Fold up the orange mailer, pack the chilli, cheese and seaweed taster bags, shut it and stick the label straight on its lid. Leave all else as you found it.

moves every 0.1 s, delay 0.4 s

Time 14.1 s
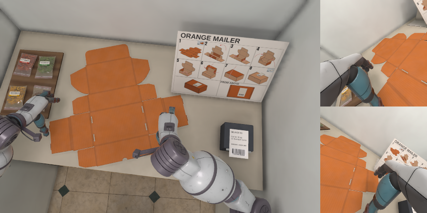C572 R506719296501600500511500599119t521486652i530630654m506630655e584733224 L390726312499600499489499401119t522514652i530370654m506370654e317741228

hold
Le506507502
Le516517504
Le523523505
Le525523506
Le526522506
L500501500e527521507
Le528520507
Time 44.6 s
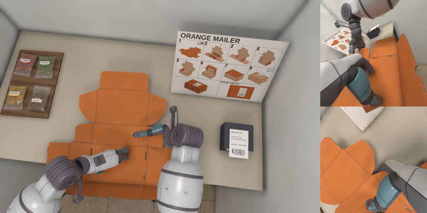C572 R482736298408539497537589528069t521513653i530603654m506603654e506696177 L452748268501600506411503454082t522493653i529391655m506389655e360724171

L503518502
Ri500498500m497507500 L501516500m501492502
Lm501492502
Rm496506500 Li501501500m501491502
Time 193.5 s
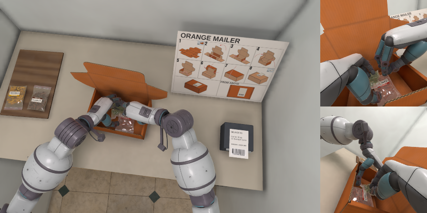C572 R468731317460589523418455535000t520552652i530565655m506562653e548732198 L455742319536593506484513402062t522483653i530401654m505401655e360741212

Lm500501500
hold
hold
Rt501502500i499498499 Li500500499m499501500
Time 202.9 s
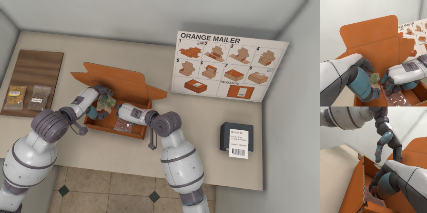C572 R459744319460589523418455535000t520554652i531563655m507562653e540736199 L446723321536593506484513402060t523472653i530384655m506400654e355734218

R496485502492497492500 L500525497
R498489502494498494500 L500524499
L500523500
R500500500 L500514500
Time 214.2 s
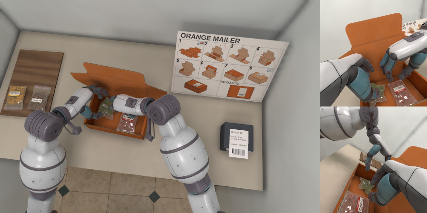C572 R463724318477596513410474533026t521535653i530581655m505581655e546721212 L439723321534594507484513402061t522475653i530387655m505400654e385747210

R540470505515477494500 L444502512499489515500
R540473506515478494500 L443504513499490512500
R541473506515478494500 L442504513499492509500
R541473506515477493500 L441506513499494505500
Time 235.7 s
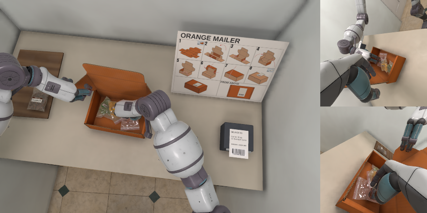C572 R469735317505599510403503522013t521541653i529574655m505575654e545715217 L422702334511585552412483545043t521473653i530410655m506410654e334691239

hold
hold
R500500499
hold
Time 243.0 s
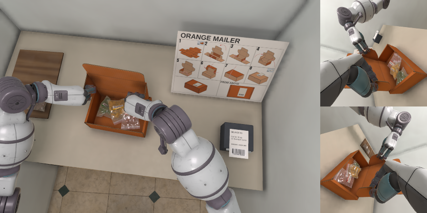C572 R484701319511583554404495527000t522546652i530564653m506569653e562712207 L430703328510583554401505511000t522456652i529438653m506433654e358725229

R497526484512499497500 L496527485512500498500
R497527486512500497500 L496528488512500498500
R498529488512500497500 L496530490512500498500
R499528491511500498500 L496529493511500498500e498520460
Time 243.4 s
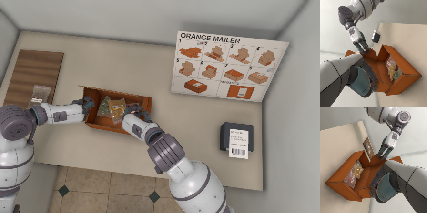C572 R483708310514572568404493527000t521546652i530564653m506569653e567721193 L428711319513572568401508511000t521456652i530438653m506433653e353738212

R500518495507500498500i499491496 L497520497507500499500
hold
L498504502t503492498i499510496
hold
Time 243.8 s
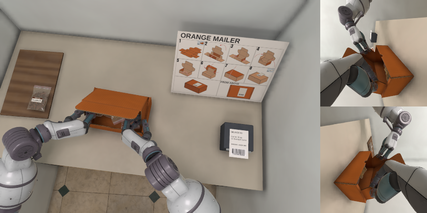C572 R482719304516558580404491525000t521547651i530565653m506569653e568730178 L428721314516558580401509513000t521455652i530437654m506433654e349749194

hold
hold
hold
Lt502507501i500496501m500496500
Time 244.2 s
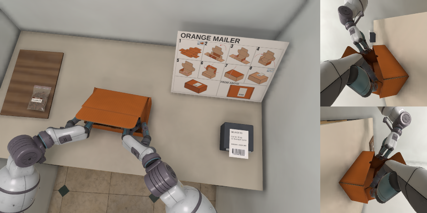C572 R481723303516552584403491524000t521547651i529565653m506569654e568734173 L427725312517552584401510514000t521454652i530437654m506433654e350752188

Rt502507498i500490496 Lt505513503m501496500
Li499496501m501496500
Lt504513502i499494501m501496500
Lt500513501i499494501m500496500
Lt498512500i499494501m500496500
Lt498512500i500494501m500495501
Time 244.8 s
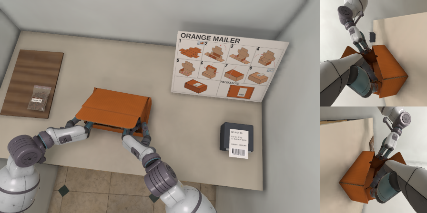C572 R481723303516552584403491524000t520547651i529565653m506569654e568734173 L427725312516552584401509513007t523459653i530434655m506430654e350752187

Lt498512500i500495501m500494501
Lt498512499i500495500m500494501
Lt498512499i500496500m499494501
Lt499511499i500495500m499494501
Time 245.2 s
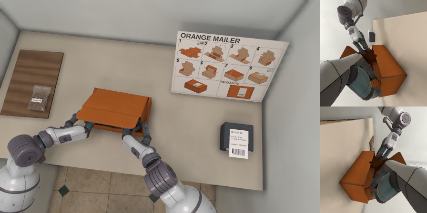C572 R481723303516552584403491524000t520547652i529565653m506569653e568734173 L427725313516552584401509513029t525476655i529427656m507426654e349752188

Lt499507499i500493501m500494501
L500498497t500505500i500493501m500494501
L497490484t500504500i500493501m500494501
L490482473i500494501m500494501
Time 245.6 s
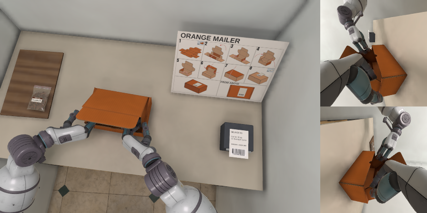C572 R481723303516552584403491524000t520547652i529565653m506569653e568733173 L427726313516552584401509514049t523490654i529421656m507418655e349752188

L473483483497498501500t499504499i500494500m500494500e481495493
L456490500494496502500t499504499i500495500m500494500e477489502
L448492513491494503500i500496500m500494500e475483512
L451492519488493503500i500494500m500494500e479479522
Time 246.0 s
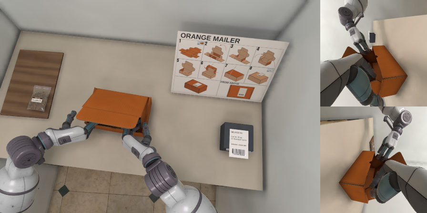C572 R482723303516552584403491524000t520547652i529565653m506569653e568733173 L426724310516553583401509514065t522498654i529413657m506411656e348752186

L469490527484490504500i500495500m500494500e492475541
L488490535480487506500i500495500m500494500e507470558
L504489540478486507500i500495500m500494500e520465567
L513490541477486507500i500495500m500494500e529462568
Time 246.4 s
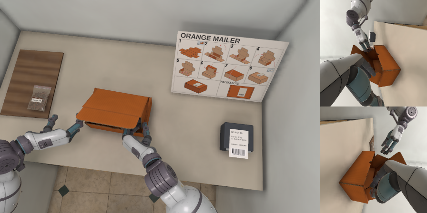C572 R482723303516552584403491524000t520547652i529564653m506569653e568734173 L410718307510559580401507507077t522502653i529407658m506404656e338747186

L517492539477485507500i500496499m500494499e535461564
L520493537478485507500i500496499m500494499e540459559
L525493534479486507500i501496499m500494499
L530496530479486507500i501493499m500494499
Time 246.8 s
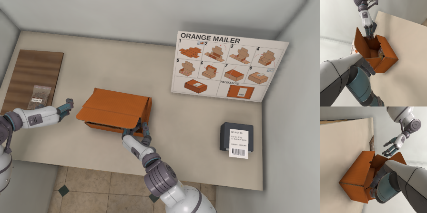C572 R481723303517552584403491524000t520547652i529564653m506569653e568734173 L401715321493579561401499489084t521503653i529400658m506396656e340735208

L535499525478486507500i501493499m500494499
Rt503508498i500490496m500499500 L540501522478487506500i500493499m500494499
L543502518480487506500i500493499e551452531
L544504515481488506500i500493499e544446527
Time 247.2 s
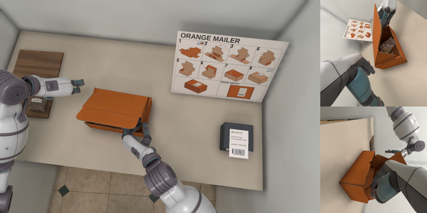C572 R481723303517552584403492525000t520547652i529564653m506569653e568734173 L408712335474593527406482470091t521503653i529395657m506389656e356717234

L547507509483489506500i500494499e541445522
L552511504485490505500e547450515
L554514496490492503500e548469507
L553517490494496501500
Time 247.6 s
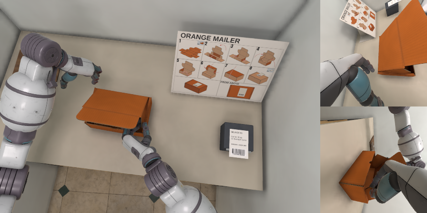C572 R482723303517552584403491524000t521546652i529564653m506569654e568734173 L423712344463592488416462461099t521503653i530386656m506382654e378696251

L536518490498498500500
R500501500 L514516494
L500515497500500499500
L498515497
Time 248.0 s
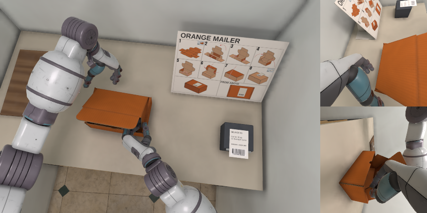C572 R482723303517552584403491524000t521546652i529564653m506569654e568734173 L443716344460583461427445459102t521503653i530381655m506381654e399675259

L499510495
L500504494
L500501496
hold
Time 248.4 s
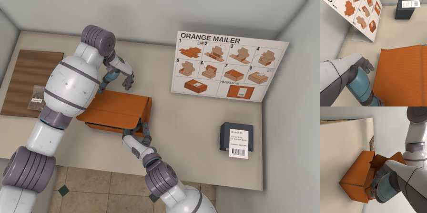C572 R482723303516552584403491524000t521546652i529564653m506569654e568734173 L452722341460582458428444459102t521503653i530381655m506381654e405677257

L499500500
hold
Rt502507498
Rt501503499i500496498
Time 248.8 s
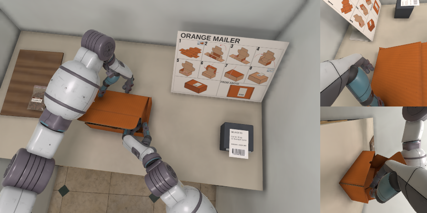C572 R482723303516552584403491524000t521546652i529564653m506569654e568734173 L452725339461582459427445460102t521503653i530381655m506381654e403682256

R500500500t500499500i500501500m500501500
hold
Rt500499500i500501500m500501500
R500501501i500501500m500502500
R500500500t500498500i500502500m500503500
R498495493t500496500i500504500m500504500
R497490484i500503500 Lt500500501
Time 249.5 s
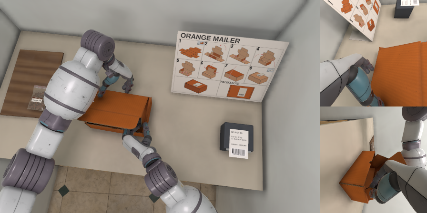C572 R482723303516552584403491524002t520545652i529565653m506570654e568733173 L452725339461582458427445460102t521503653i530381655m506381654e402682256

R496487479t501497500i500507500m500503500
R495486478500500501500t501499501i500506501m500503501 Lt501499501
R493485479501505508500i500506501
R492484479502511517500 Lt502500500
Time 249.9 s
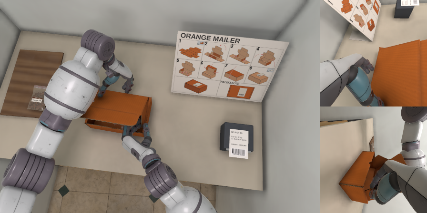C572 R481722301516552584403491524008t520542652i529568653m505573654e568733173 L452725339461582458427444460102t521503653i530381655m506381654e402682257

R490484479503514521500 Lt502500499
R490482480504515522500 Lt502501499
R488481486504516522500 Lt502500499
R485479493504516522500 Lt501499499
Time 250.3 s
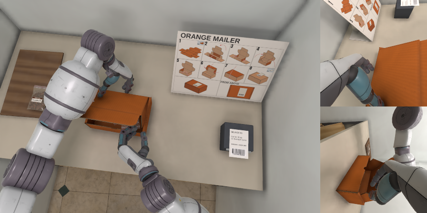C572 R479715292516553583406483529015t521540653i529575654m505576655e568736168 L452725339461582458427444460102t521503654i530381655m506381654e402681257

R483478500504516522500e426531494 Lt500500499
R481477504504516522500e436520503 Lt499499501
R480476506504515522500e440513509 Lt498496502
R478475508504515523500e440508513 Lt498495502
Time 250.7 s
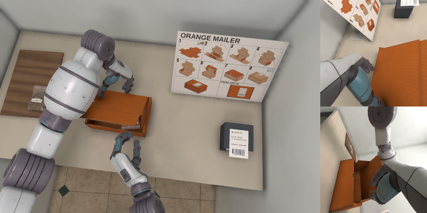C572 R474707284516555582426452546015t521540653i529576654m505576655e546754157 L452725339460582458427444460103t522504653i530381655m506381654e402681257

R477475509504516523500e440504516
R477474510504516522500e441500518 Lt500498501
R477474510504515522500e445496520 Lt501502500
R477475510504514521500e450492522 Lt502504499
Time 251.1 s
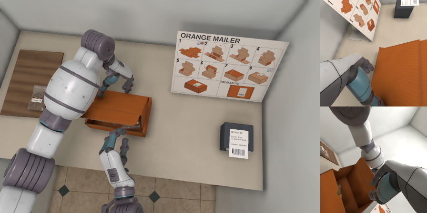C572 R466697286515557581458429557015t521540653i529576654m505576655e518763157 L452725339460582458427444460101t521503653i530381655m506381654e402682257

R484482506503510514500e467493516 Lt504506498
Re487496507 Lt504504498
R499499500501501501500 Lt503501499
Rt500499500 Lt501500500
